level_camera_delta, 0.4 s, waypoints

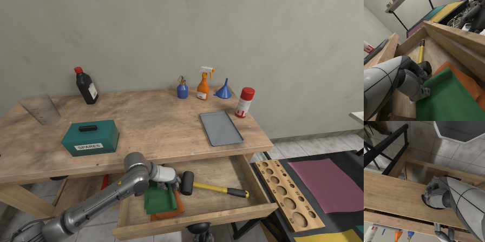R 110 662 134, 23 -19 95, -21 95 24, 0, tips 28 90 107, 25 101 115, 5 91 120, -14 85 114. L -56 684 294, 2 100 0, -98 2 -17, 18, tips 16 -34 134, 25 -67 135, 6 -68 135, -11 -44 71. Base. Head -8 42. Camera 734, 0 67 74, 100 0 0

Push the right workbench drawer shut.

R500499494498497501500t500499500i499495500m500498498r501489495 L498465497500500500509t500503500i500496500m500496500r500500501 B500500500
